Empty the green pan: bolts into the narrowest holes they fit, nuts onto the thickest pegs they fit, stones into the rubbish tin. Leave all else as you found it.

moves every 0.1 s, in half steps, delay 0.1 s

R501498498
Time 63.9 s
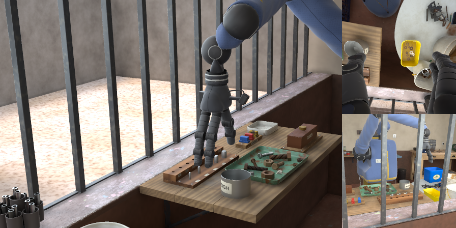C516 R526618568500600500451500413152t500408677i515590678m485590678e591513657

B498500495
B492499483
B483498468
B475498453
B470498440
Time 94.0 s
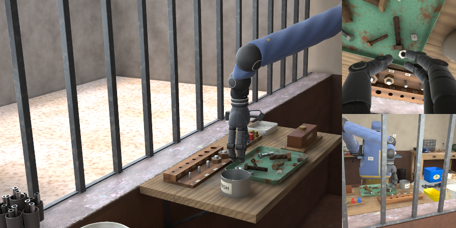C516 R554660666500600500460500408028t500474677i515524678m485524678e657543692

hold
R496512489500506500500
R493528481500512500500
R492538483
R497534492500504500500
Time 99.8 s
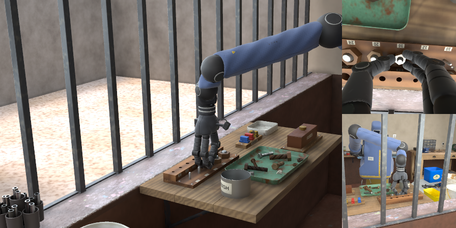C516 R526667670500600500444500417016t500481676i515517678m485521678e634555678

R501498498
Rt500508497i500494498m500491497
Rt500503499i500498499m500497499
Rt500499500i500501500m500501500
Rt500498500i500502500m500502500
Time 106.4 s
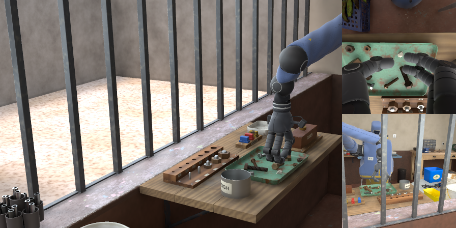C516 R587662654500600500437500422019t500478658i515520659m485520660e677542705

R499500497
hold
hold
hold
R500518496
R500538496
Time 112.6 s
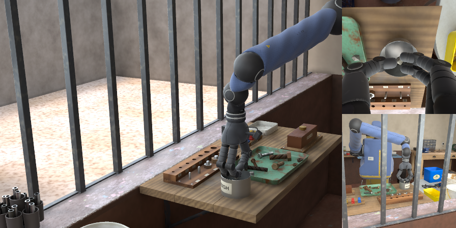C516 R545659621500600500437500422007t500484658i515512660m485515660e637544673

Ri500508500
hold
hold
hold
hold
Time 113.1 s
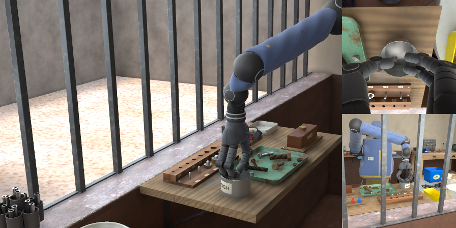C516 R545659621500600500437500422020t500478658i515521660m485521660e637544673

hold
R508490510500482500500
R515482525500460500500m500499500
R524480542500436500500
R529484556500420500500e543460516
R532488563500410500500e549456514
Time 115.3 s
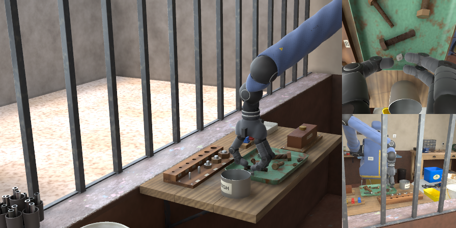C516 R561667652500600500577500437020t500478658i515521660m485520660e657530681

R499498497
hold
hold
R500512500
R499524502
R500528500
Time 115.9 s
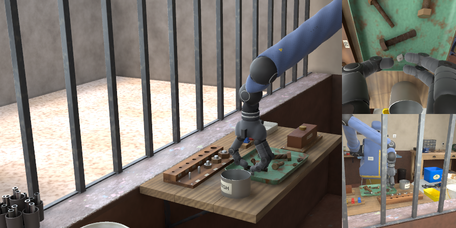C516 R561669652500600500577500437020t500478658i515521660m485520660e656530681

R499522497
R500518496
R501514498
hold
hold
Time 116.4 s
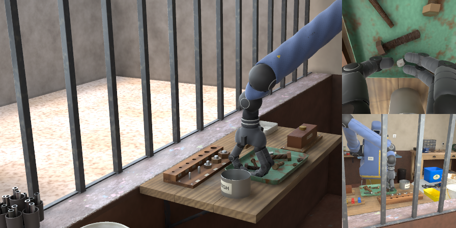C516 R561674652500600500577500437020t500478658i515521660m485520660e654534682

R499500497
hold
Rt500504500i500496500m500496500
Rt500505500i500495500m500495500
hold
Rt500503500i500496500m500495500
Rt500503501i500496501m500496501
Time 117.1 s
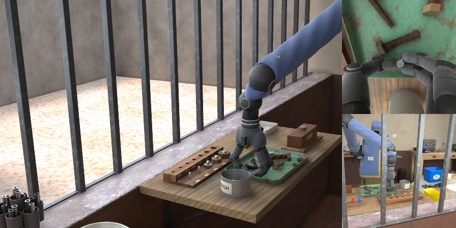C516 R561674652500600500577500437011t500482658i515516660m485516660e654534683

Ri500496501m500496501
Rt500499500i500501500m500501500
R499502497t500500499i500499499m500499499
Rt500502498i500499498m500499498
Rt500502499
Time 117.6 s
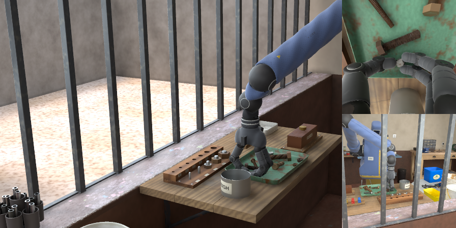C516 R561674652500600500577500437008t500483658i515514660m485513660e654534682

Rt500502499i500498499m500498499
Ri500498500m500498500
hold
R499496497
R501490498
R501482498
R502474496t500502499i500497499
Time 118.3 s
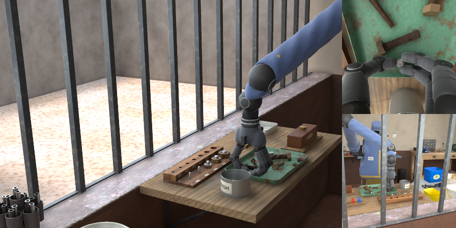C516 R561673652500600500577500437007t500484658i515514660m485512659e654534682

R498468495
R492452483
R482434467t500503499
R468430437e480470449
R453440407e458478434
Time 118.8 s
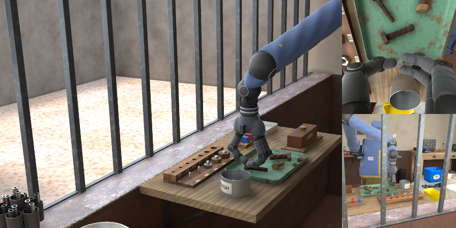C516 R559661648499600500577501437006t500484658i515513660m485512659e656529679

R442466392e441496428
R442494392e433514436
R454516415e440524453
R470520442
R488514473
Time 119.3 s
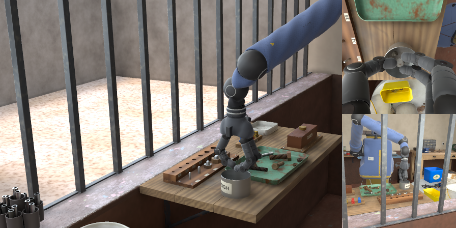C516 R545657624500600500577500437006t500484658i515514660m485512659e643527662

R498504490
hold
hold
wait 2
R503498499
hold
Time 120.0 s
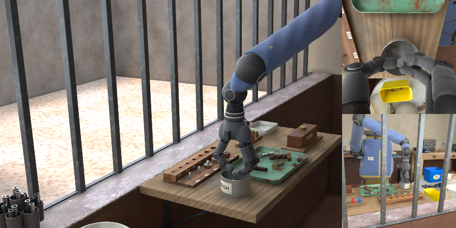C516 R544659622500600500577500437006t500484658i515514660m485512659e640529661

hold
hold
Rt500501500i500498499m500499500
Rt500499500i500499500m500499500
Rt500498500i500502500m500502500
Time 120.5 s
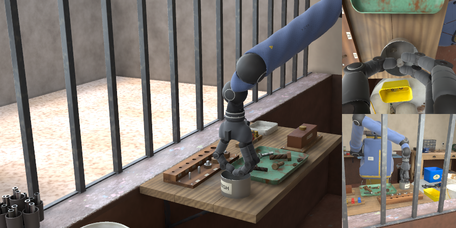C516 R545659622500600500577500437006t500484658i515514660m485512660e640529661

Rt500497500i500503500m500503500
Rt500497500i500505500m500505500
Rt500495500i500506500m500508500
Ri500505500
hold
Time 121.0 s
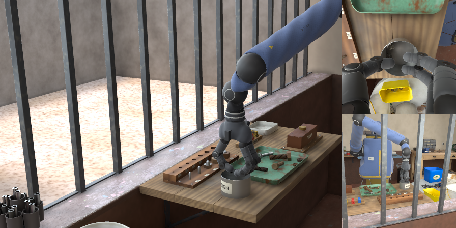C516 R545659622500600500577500437015t500480658i515518660m485517660e640529661

hold
hold
hold
hold
hold
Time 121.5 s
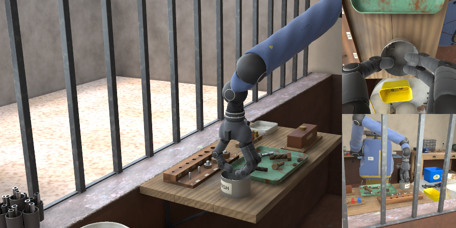C516 R545659622500600500577500437021t500477658i515521660m485521660e640529661

hold
hold
R511488523500490500500
R522480552500480500500
R537478586500468500500
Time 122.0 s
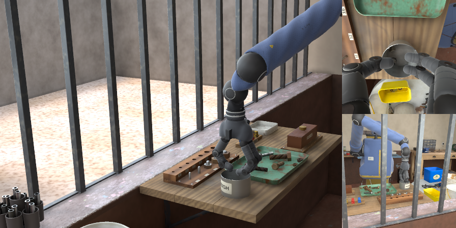C516 R546658625500600500580500440021t500477658i515521660m485521660e641528662

R548486606500460500500e559472539
R551490618500454500500e564472538
R550492620500452500500e560476537
R550500620500454500500e556482537
R549508618501454498500
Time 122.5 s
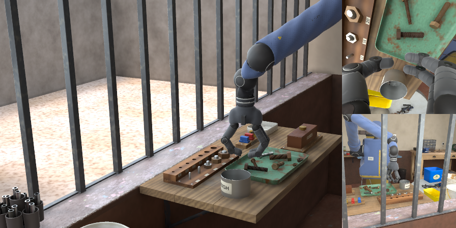C516 R558655654499600500597500475021t500477658i515521660m485521660e657521672

R549524613501456498500
R543536602500460500500e531520547
R530546569502472501500e516540556
R514548535502486501500
R505530509
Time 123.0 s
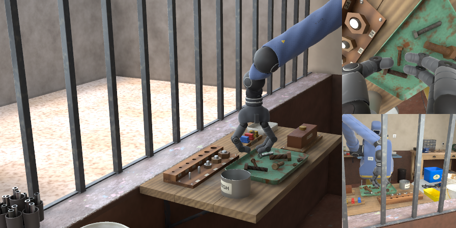C516 R569664679500600499600500508021t500477658i515521660m485521660e668523683

R499508497
hold
hold
R501512498
R501526498
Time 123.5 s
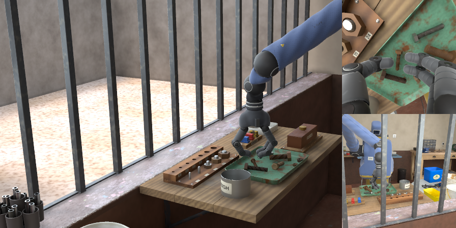C516 R569667679500600500600500508021t500477658i515521660m485521660e667525685

R502530496e488528516
R500524496e492532523
R499516497e495532524
R501512498e496530522
R499506497e496520514
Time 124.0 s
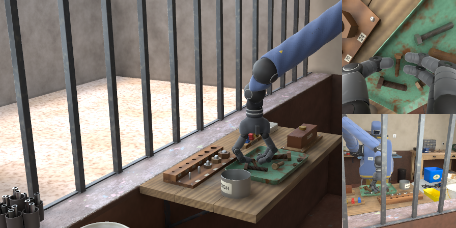C516 R569673679500600500600500508021t500477658i515521660m485521660e666531689

Rt500500501e493512506
hold
R499500497
Rt500504501i500496500m500496500
Ri500495500
Rt500504500m500496500
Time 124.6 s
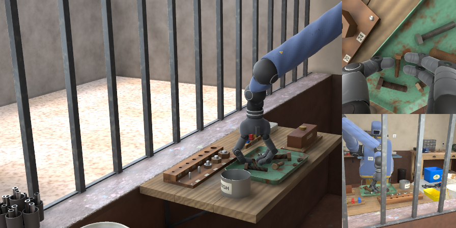C516 R569674679499600500600501508017t500480659i515519660m485520660e666533691

Rt500503500i500495500m500495500
Rt500503500i500495500
Rt500498500i500501500m500495500
Rm500495500
Rt500501500i500499500m500500499
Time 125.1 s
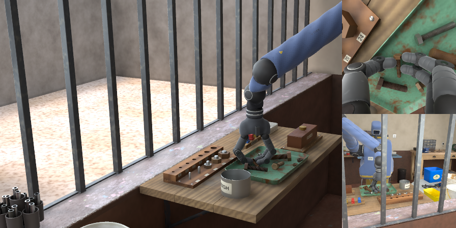C516 R569674679500600500600500508009t500482659i515516660m485514660e666533691

Rt500504498i500496499m500500499
Rt500507497i500494498m500499499
Rm500496498
hold
Ri500495498
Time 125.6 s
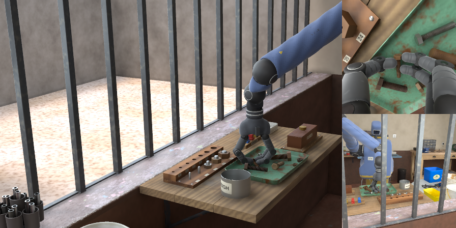C516 R569674679500600500600500508007t500484658i515515659m485513659e666533691

hold
hold
R494474495504496500500m500496498
R482450492511490501500
R456428480526476506500
R435424470541464510500i500496499
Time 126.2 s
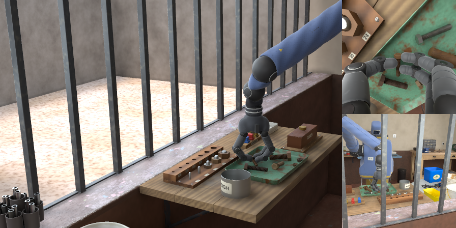C516 R568671679500600502599500510005t500485657i515513659m485512659e665529687

R416430463554452516500m500497499e445430366
R406446461558446522500e446444369
R403462462558444531500t500505498i500495498e454462390
R402476463555442539500e460480415
R406490465550444543500
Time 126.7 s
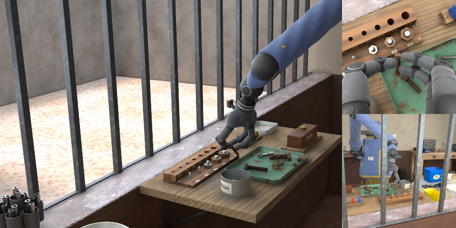C516 R545654672474588540586501551004t500485658i515513660m485511659e653514657

R410498467544446547500m500496498
R411502468538446551500
R414504471533446553500e465548523
R426504474526454549500e467552533
R445504481516464541500e479556554
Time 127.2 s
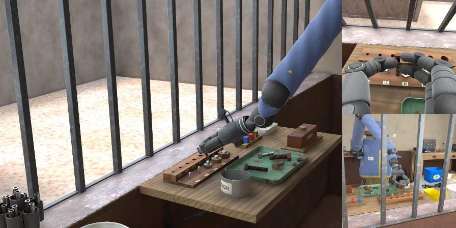C516 R520653664425550543551503586004t500485658i515513660m485511659e644518650

R458502485511472534500e491560575
R463502489508474530500e493564576
R462502491509476528500e484564559
R461504489507476528500e474562537
R464506488503476526500e474574543
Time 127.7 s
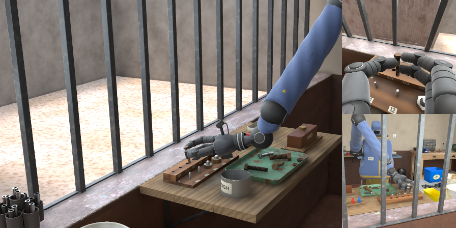C516 R507653660406522526528503596004t500485658i515513660m485511659e640532665

R477502494502484519500e482562538
R491498500501492512500e489534519
hold
hold
R501498498
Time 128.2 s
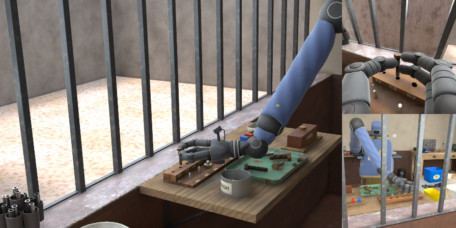C516 R501654659402509516517504599004t500485658i515513660m485511659e637542671

R501502498502500501500e498512508
R501506498504500500500e500518515
R499508497507500499500e500522520
R499508497507500499500e501522522
R500508496e502526525
